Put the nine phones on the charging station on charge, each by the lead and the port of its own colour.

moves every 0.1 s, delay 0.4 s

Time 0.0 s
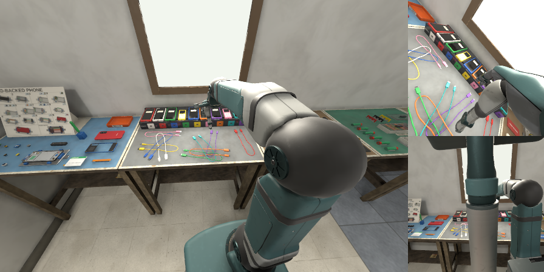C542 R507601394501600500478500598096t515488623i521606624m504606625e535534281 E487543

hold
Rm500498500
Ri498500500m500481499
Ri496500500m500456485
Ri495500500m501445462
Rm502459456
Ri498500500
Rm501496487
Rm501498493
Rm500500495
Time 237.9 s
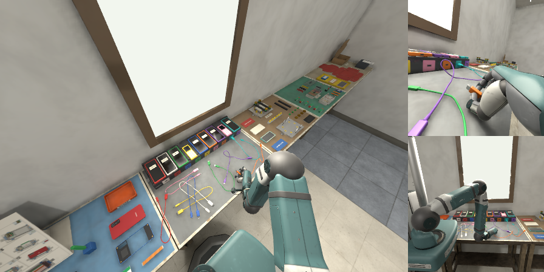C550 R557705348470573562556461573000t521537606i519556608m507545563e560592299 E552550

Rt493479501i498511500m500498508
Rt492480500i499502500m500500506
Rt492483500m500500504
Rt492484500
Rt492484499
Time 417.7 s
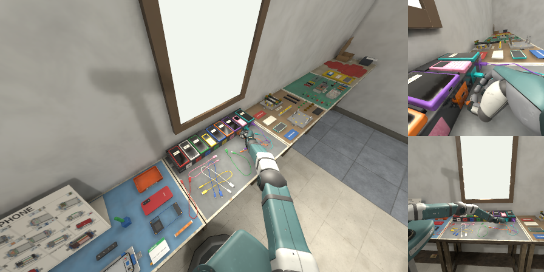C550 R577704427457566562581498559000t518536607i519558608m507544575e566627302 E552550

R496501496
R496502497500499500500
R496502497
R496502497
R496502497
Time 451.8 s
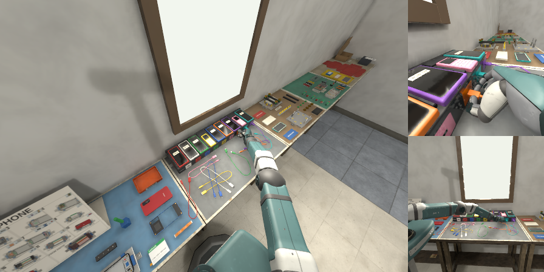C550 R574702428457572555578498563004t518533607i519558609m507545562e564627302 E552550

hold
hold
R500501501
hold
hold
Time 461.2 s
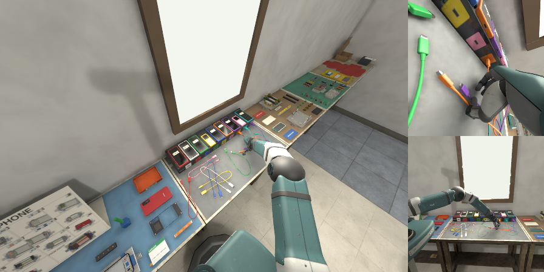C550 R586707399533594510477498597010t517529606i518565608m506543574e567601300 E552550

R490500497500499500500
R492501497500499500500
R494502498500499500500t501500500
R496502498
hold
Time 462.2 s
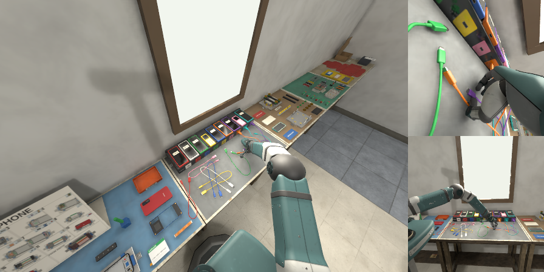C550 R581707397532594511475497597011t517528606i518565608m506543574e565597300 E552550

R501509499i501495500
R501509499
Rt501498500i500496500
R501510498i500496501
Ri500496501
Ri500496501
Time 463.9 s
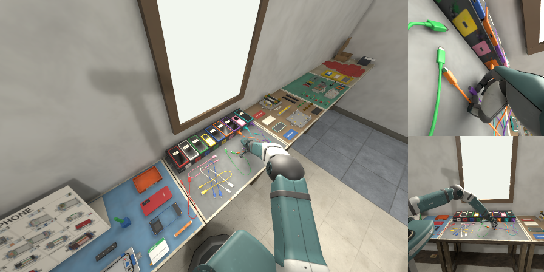C550 R581708398532594512475496597001t517535605i519558606m506544569e564599301 E552550

R502501502t501510495i501489495m500500497
R502500506m500501498
R505499511t500511495i501489494
R508499514t500510495i502490495m500501499
R511500513500501500500t500507497i501492497
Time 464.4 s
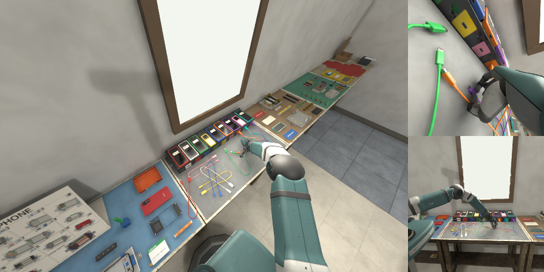C550 R580707398532594511474498597001t518534606i520557607m506544565e564599301 E552550

R513502510500502500500t500505498i501494498
R510505507i501494497
R506507503t500507497i501493497
R503508501t500508496i501493496
Rt501509496i502491496
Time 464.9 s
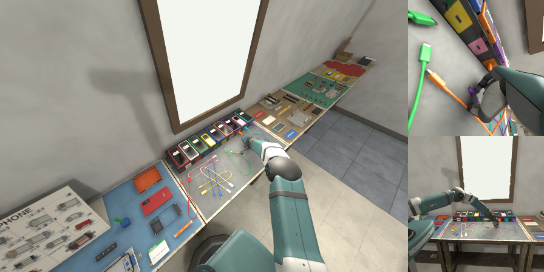C550 R584707403533594510475499597002t518534606i518556608m506545563e566605301 E552550

Rt501510495i502490495
Rt501511495i502489495
R500501501t501513494i502488494
hold
R501502501
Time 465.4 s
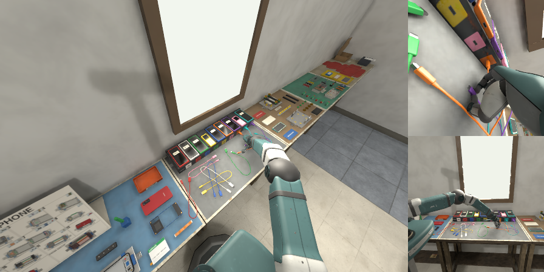C550 R586707405533594510476498597002t518534606i519556607m506545563e567607302 E552550

hold
R500500500
hold
hold
hold
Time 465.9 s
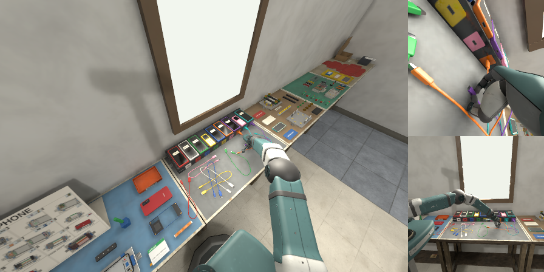C550 R586707405533594510476498597002t518534607i519556608m506545563e566607302 E552550

hold
Rt500507497i501494497
Rt500500499i500499500
Rt500498500i500502500
Rt500495502i499504500
Rt500492500i499510499m500499503
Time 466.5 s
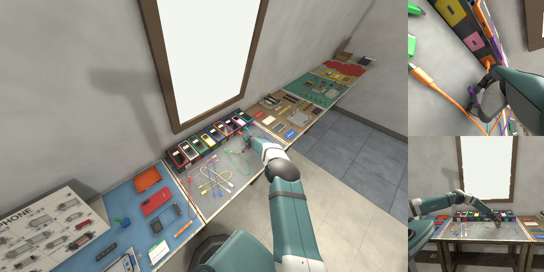C550 R585707405533594510476498597002t518534607i519556608m506545563e566606301 E552550

Rt499492500i499511499m500500506
Rt499493500i499506500m500500506
Rt499498500i500501500m500500506
R501498499t500501499m500499505
R501495497m500499504
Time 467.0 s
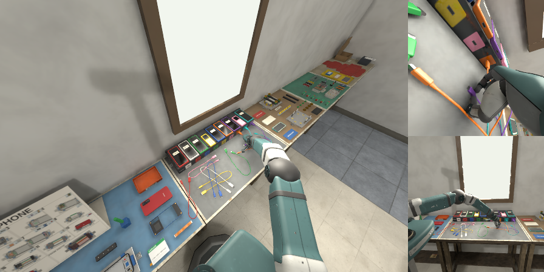C550 R585707405533594510476498597011t518528607i518563608m506544564e566607301 E552550

R500488495500502501500t500504500m500500503
R497479494499504504500
R495472493498508508500
R492469491497511511500
R487472487497513512500t499488501i498512500
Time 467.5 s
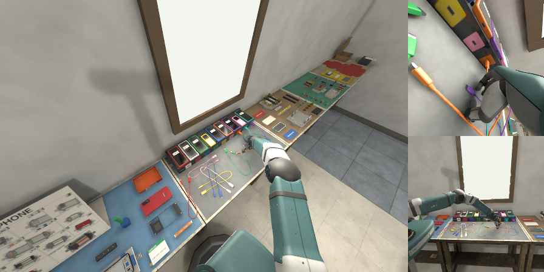C550 R586705404532594509477498597014t517526606i518566608m506543573e566603301 E552550

R478479482498513513500t497482508i498518509
R469487477499513513500i498515508
R462493472499513514500i499508506
R458497469499512514500t500496502
R455499469500512514500
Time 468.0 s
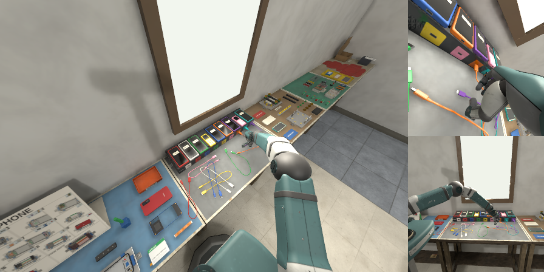C550 R579692398515599502496499600027t516519609i516576611m506544574e564588297 E552550

R455499469501511514500
R455499469502511514500
R454499468503510513500
R454499468504509513500
R454499468504508513500
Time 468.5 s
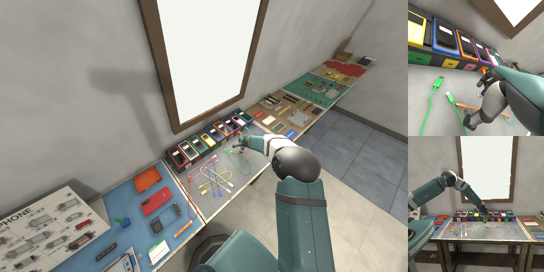C550 R559690384493600501516500599040t515509615i515584616m506544574e556574292 E552550

R454499469504506513500
R454499469504505513500
R454499469504504513500
R454499469505503513500
R453499469505501513500
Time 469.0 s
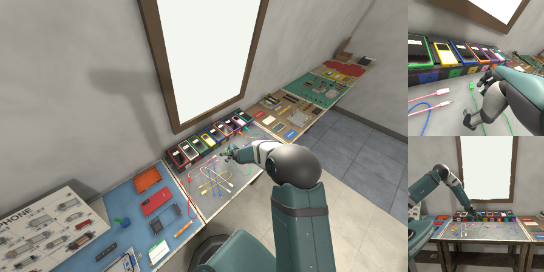C550 R535689368471595511532499595040t515509615i515584616m506544574e546566286 E552550

R453499468505500513500
R453499468505499513500
R463499475504498510500
R480500487502499506500
hold
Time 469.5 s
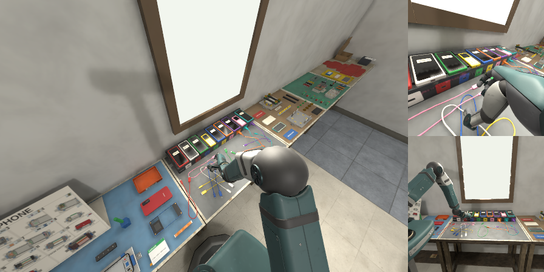C550 R511688353450584521537499593040t515509615i515584616m506544574e535564283 E552550

hold
hold
hold
B501500500
B509500500
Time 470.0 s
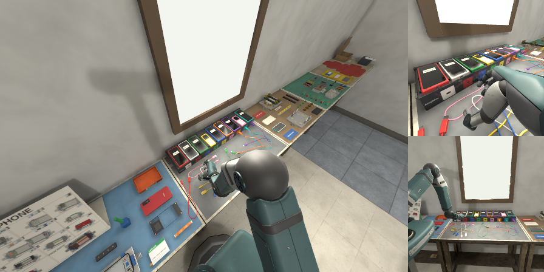C550 R498687345440576524536499593040t515509615i515584616m506544574e530565282 E552550

B523500500
B539500501
B550500501
B557500502
B557500502
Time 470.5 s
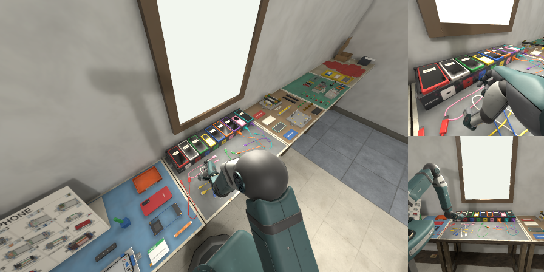C550 R499687345441577524536499593040t515509615i515584616m506544574e531565283 E552550

B551500502
B540500501
R499499499 B526500501
hold
hold
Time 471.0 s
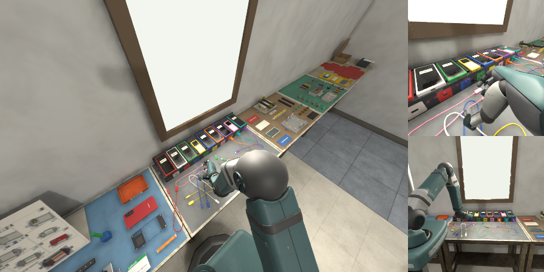C550 R498687345440577524536499593040t515509615i515584616m506544574e531565283 E552550

hold
hold
hold
hold
hold
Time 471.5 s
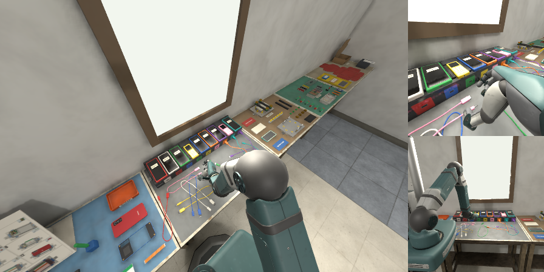C550 R498687345440577524536499593040t515509615i515584616m506544574e530565282 E552550

Rt501501501i500501500
Rt521511503i501510501m500500510
Rt546531497i504528500m498517538
Rt554552482i507545490m497565549
Rt536566466i508546480m498599523
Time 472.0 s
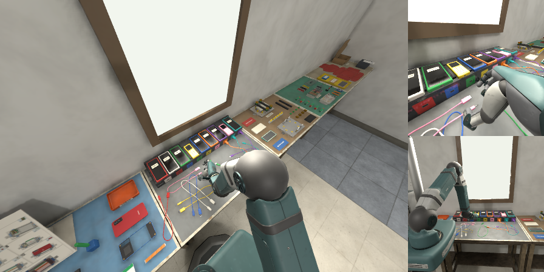C550 R498687345440577524536499593040t515509615i515584616m506544574e530565282 E552550

Rt502566460i508530481m500591489
Rt483547471i505512490
Rt489521486i503502498m501511492
Rt492501502i496485514m500487509
Rt494483512i491455528m500443520
